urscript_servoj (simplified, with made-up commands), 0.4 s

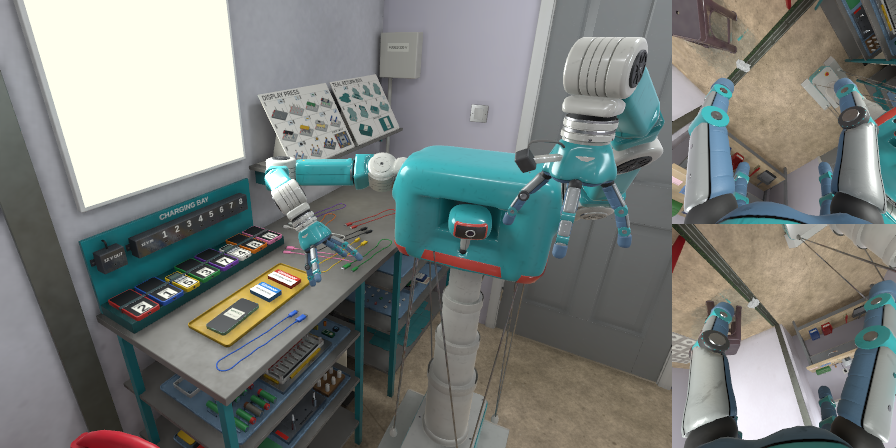R joints 51 80 -42 116 -63 66 118, 403 -240 209, 4 62 -78, -27 76 59, 126, tips 0 -73 123, 96 0 108, 0 72 123, -96 0 108. L joints 127 34 -105 27 -52 115 -71, 539 219 486, 0 -1 -100, 0 -100 1, 126, tips 0 73 123, 73 0 123, 0 -73 123, -73 0 123. Torso joints 506. Base. Camera 1151 205 741, -78 -46 -42, -50 87 -2
right: servoj([0.8902, 1.3958, -0.7290, 2.0228, -1.0943, 1.1541, 2.0565])
right: rq_move(0)
right: set_thumb([0.000, -0.073, 0.123])
right: set_index([0.096, 0.000, 0.108])
right: set_middle([0.000, 0.072, 0.123])
right: set_ring([-0.096, 0.000, 0.108])
left: servoj([2.2170, 0.5950, -1.8312, 0.4629, -0.9001, 2.0023, -1.2378])
left: rq_move(0)
left: set_thumb([0.000, 0.073, 0.123])
left: set_index([0.073, 0.000, 0.123])
left: set_middle([0.000, -0.073, 0.123])
left: set_ring([-0.073, 0.000, 0.123])
set_torso([0.506])
set_base([0.000, 0.000, 0.0000])

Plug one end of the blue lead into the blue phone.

right: servoj([0.8459, 1.4154, -0.7296, 1.9981, -1.3839, 1.4241, 2.3175])
right: set_ring([-0.097, 0.000, 0.108])
left: servoj([2.2149, 0.5961, -1.8249, 0.4655, -0.9056, 2.0020, -1.2359])
set_base([0.000, 0.000, -0.0002])
